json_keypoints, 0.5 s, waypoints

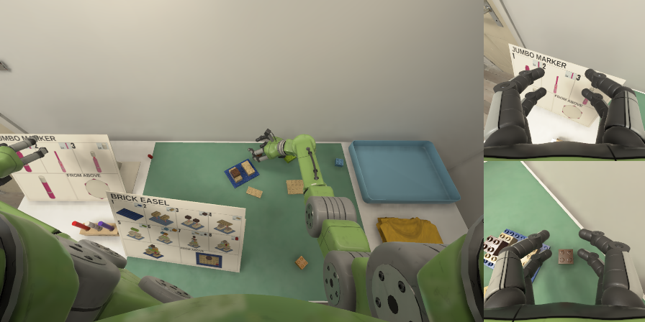R 629 -63 68, 43 61 -67, 82 -57 0, 44, tips 18 -30 147, 18 30 147, -18 30 147, -18 -30 147. L 436 621 356, 77 28 -57, 34 -94 0, 62, tips 18 39 147, 18 -39 147, -18 -39 147, -18 39 147. Base. Head 0 60. Camera 99 1 873, 50 0 -87, 0 -100 0
{"right": {"points": [577.5, -136.3, 147.7, 602.9, -44.8, 67.5, 655.4, -81.7, 67.8], "thumb": [18.0, -30.0, 146.7], "index": [18.4, 30.2, 146.6], "middle": [-18.4, 30.2, 146.8], "ring": [-18.4, -30.1, 147.0]}, "left": {"points": [343.1, 587.2, 425.2, 449.4, 582.3, 356.4, 421.6, 659.2, 356.6], "thumb": [18.4, 39.1, 146.9], "index": [18.4, -38.6, 146.9], "middle": [-18.4, -38.6, 146.9], "ring": [-18.4, 38.6, 146.9]}, "base": [0.0, 0.0, 0.000], "head": [0.001, 1.047]}

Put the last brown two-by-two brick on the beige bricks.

{"right": {"points": [579.4, -135.9, 113.0, 605.8, -45.1, 32.5, 657.4, -82.8, 32.3], "thumb": [18.0, -30.1, 146.7], "index": [18.4, 30.4, 146.5], "middle": [-18.4, 30.3, 146.8], "ring": [-18.4, -30.3, 147.0]}, "left": {"points": [344.3, 587.1, 424.9, 450.5, 582.2, 355.8, 422.7, 659.2, 356.1], "thumb": [18.4, 39.6, 146.5], "index": [18.4, -38.8, 146.9], "middle": [-18.4, -38.8, 146.9], "ring": [-18.4, 38.8, 146.9]}}
